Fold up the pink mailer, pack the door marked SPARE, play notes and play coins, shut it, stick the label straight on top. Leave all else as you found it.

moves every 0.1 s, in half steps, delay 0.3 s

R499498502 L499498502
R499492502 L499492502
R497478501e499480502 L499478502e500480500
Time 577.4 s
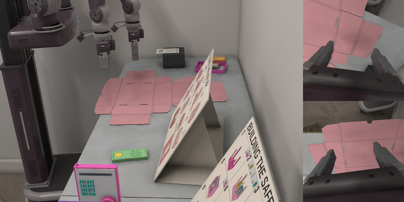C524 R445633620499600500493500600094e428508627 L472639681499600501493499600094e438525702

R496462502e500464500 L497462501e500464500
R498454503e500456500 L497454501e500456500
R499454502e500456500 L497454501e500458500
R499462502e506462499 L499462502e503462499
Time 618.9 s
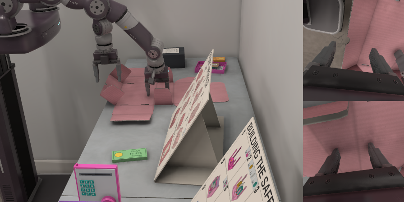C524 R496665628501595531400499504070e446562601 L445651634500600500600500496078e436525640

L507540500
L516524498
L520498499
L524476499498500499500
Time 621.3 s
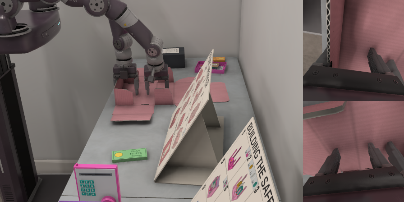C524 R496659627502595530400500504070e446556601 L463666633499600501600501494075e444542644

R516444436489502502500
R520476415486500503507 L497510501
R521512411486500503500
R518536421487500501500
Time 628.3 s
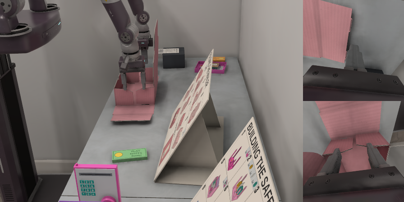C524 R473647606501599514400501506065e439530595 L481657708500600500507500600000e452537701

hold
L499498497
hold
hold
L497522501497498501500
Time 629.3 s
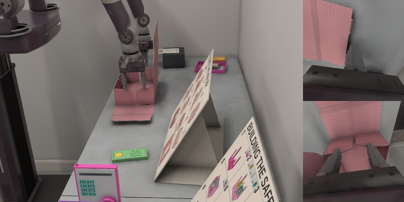C524 R473647606501599514400501506065e439530594 L481663708499600497506503600000e453543703

L496458481484500502500
L495454471479500503500
L495454456473500501500
L495458446470500502500
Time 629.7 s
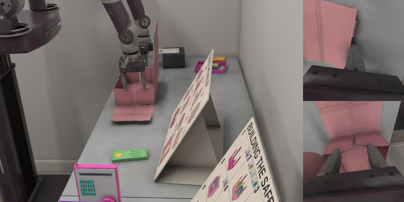C524 R473647606501599514400501506065e439530594 L481661705499600490506510599000e452540703

L495460446477500502500
L495460449487500501500
L494460451500500500500
L494460451513500499500
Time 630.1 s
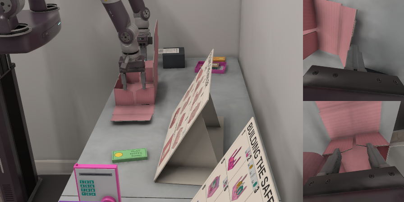C524 R473647606501599514400501506065e439530594 L481651696498596472506528596000e451533703

L495460453520500499500
L495464456523500498500
L496478469514500500500
hold
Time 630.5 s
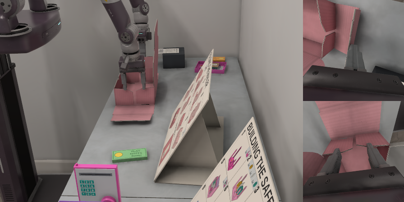C524 R473647606501599514400500506064e439530595 L480643686499597476506524597000e449523693

L498498499500500500500
hold
hold
L498488477502500501500
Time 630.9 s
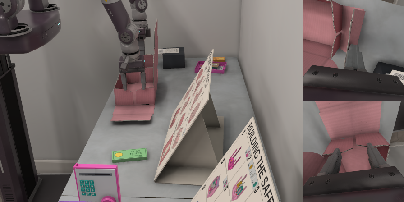C524 R473647606501599514400500506065e439530594 L479639681499599484506516599000e448520688

L495476456503500499513
L496476445
L494484443497500501540
L495500446493500503537
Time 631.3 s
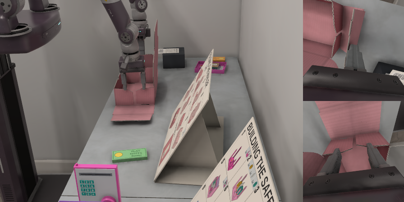C524 R473647606501599514400500506065e439530594 L479638679499599485506515599000e447518685

L496516452490500501532
R496508499 L498532460487500501500
R496506499 L496544469487500501504
L495552478
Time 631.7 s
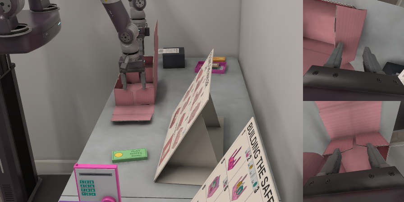C524 R473647606501599514400500506065e439530595 L479636667499599483506517598064e447518679

L497552483498502499497
L496540488511502498500
L496522492523500498489
L496512492531500496500
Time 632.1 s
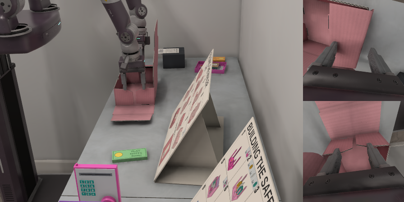C524 R473647606501599514400500506065e438529594 L478646661498597477505524597078e451527677

L497508493529500493495
L499514497517498485500
L500520500505498477495
L499522502498500474500
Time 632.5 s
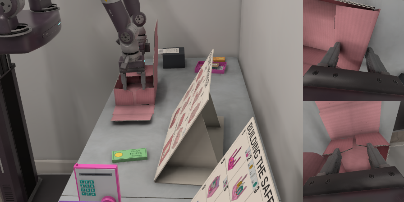C524 R473647606501599514400500506065e438529594 L478650659500600493506507600059e450529667

L501522503493500471495
L500520507493500471500
L498518506494498470493
L499516509494498470500
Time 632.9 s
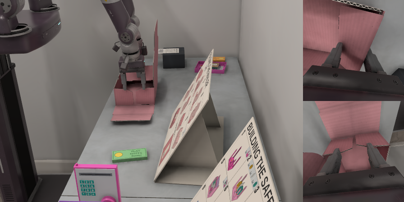C524 R473647605501599514400500506065e439529594 L478654659516599496506503600050e450531666

L498516511495498471490
L497510515501498472500
L497508519509498475491
L498506518510500485500
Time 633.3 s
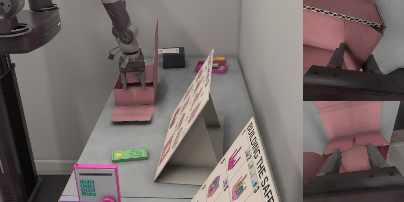C524 R473647605501599514400500506065e439529594 L479658660538592491506507600034e451536666

L498506513509500494490
L498506511507500500490
L498504506504498501490
L497502505502498501491
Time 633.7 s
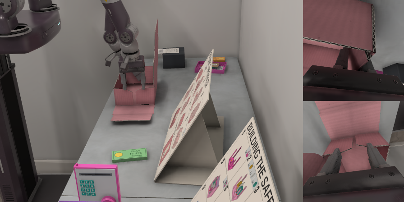C524 R473647605501599514400500506065e439529594 L478659663551586494507503600022e451540665

L498502503502500501492
L498500503504500501492
L498498503
L498498503504500501500
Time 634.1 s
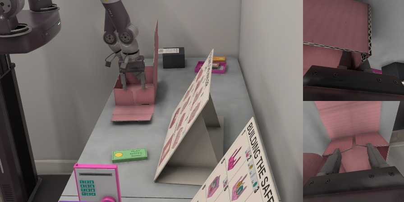C524 R473647605501599514400500506065e439529594 L479659663551586496506501600015e451540665

L498496503504500501500
L498498503504500501500
hold
hold
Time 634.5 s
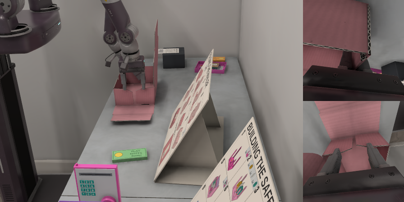C524 R473647605501599514400500506064e438529594 L478659664551586497506499600014e451540664

hold
hold
L497504501503500499507
L497508501503498499500
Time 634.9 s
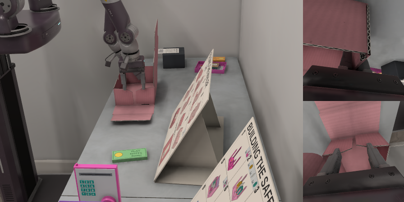C524 R473647605501599514400500506064e438529594 L478659664551586498506499600013e451540664

L497510501
L497516501504500501500
L497520501
L497520501506498499500
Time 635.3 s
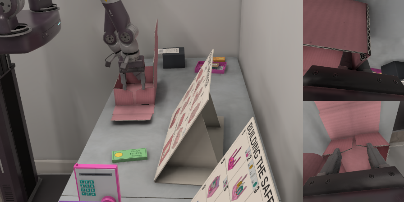C524 R473647605501599514400500506064e439530595 L478659664551586498506498600014e451540664

L497520501
L497520501507498497500
L497520501508500498500
L498520499507500497500
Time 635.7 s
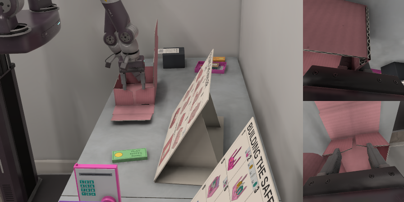C524 R473647606501599514400500506064e439530594 L478661664550586499506497600014e451542664

hold
L498518499505500496507
hold
hold
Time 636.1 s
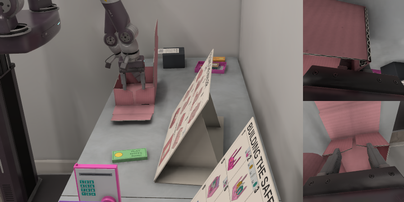C524 R473647606501599514400500506064e439530594 L478661664550587501506495600015e451542663

hold
hold
L499516497503500495509
hold
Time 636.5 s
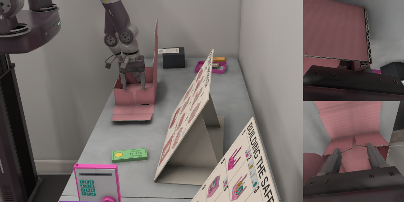C524 R473647606501599514400500506064e439530594 L478662664550587502506495600015e451542662

L499514497502500494509
hold
hold
hold
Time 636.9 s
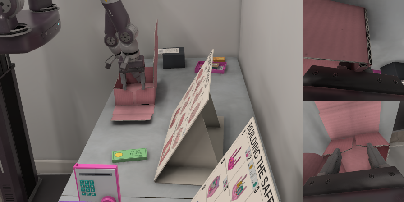C524 R473647606501599514400500506064e439530594 L478662664549587502506494600016e451542662

hold
L501504496494500494514
L499492494486500496520
L501474496482498498500
L501456498482498502500
L500452500491500513500
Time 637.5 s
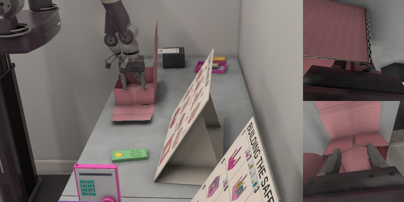C524 R473647605501599514400500506064e439530594 L478661664549587498506499600036e451542664

L500452500501502527500
L501450498507504536500
L500448500510502543500
L500448500511502545500
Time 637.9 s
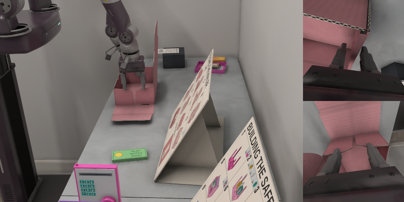C524 R473647605501599514400500506064e438530594 L478652663540591492505507600036e450530669

L501450498510502543500
L500466500506500528500
L498486499
hold
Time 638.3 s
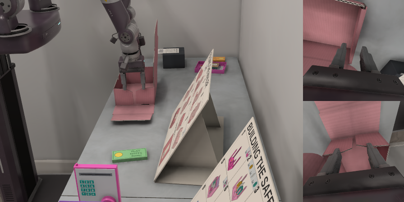C524 R473647605501599514400500506064e438529594 L478641664510599498506501600036e446519669

hold
R499504516 L494496462501502506514
R499498528 L487498425502502508522
R498482521 L488522423501500506500
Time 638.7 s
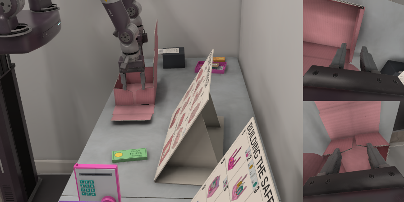C524 R473647605501599514400500506064e438529594 L478640664505600499505501600036e446519670

R496462502500504500487 L490550438499500504500
R488462468496524502500 L493572457
R477474437492546504473 L496580473
R475488426489560505500 L497576486
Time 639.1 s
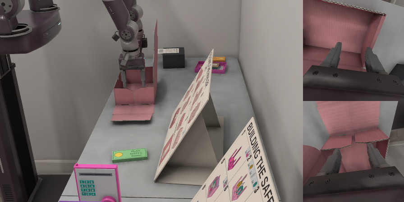C524 R473643609501599514400500507065e437526597 L476645649500600500506500600058e446525659

R476496427489566505486 L497564493
R478500428488570507500 L498544499
R481502430488572507491 L499526502
R493506433492572504500 L499516502
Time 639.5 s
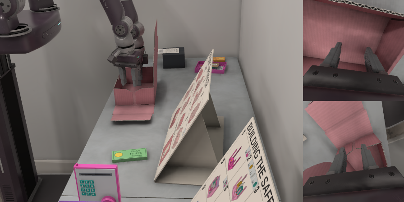C524 R468640594502600507411499546024e435520590 L476661645499600500506500600058e449540655

R503510437496572502494 L497512501500500500500
R512514438496572502500 L499510502
R518516440497572501493 L499508502
R521520439500570500500 L499508502500500500503
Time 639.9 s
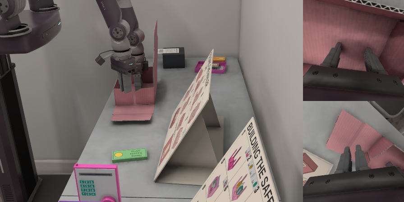C524 R467641580500600501447499585007e436521583 L476665645499600500506500600058e449544655

R521530439500566500500 L499508502500500500503
R513558444498544499500
R504578454498518499500
R499556476
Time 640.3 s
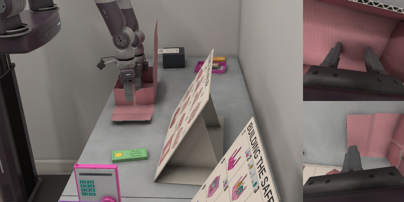C524 R471646567500600501497499600000e438528574 L476666645499600500506500600060e449544655

R499518494498500499500
R499500502
hold
hold
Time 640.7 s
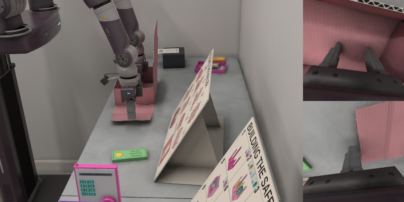C524 R472657560500600500506500600000e440538569 L476666645499600500506500600060e449544655

hold
R500524500503500499500
R500546500506500499500
R499540509507500500500
R500518519507500497500
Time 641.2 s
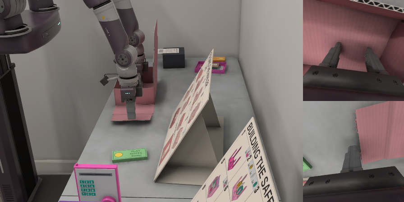C524 R472658561500600500505500600000e441540569 L476666645499600500506500600060e449544655

R500492519507500497500
R499472516510500499500
R501458520517500499500
R502454530523500498500
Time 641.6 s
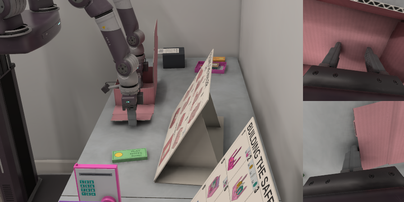C524 R472665563501600505506495600000e441545568 L476666645499600500506500600060e449544655

R502454544527500499500
R503456554530500498500
R503458554523500498500
R502460552513500499500
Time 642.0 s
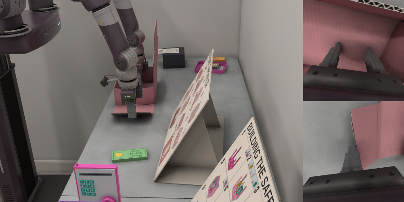C524 R472656567501598518506482598000e439538567 L476666645499600500506500600060e449545655

R503460550499498502500
R501460549486498503500
R503462550480500501500
R504466545478500500500
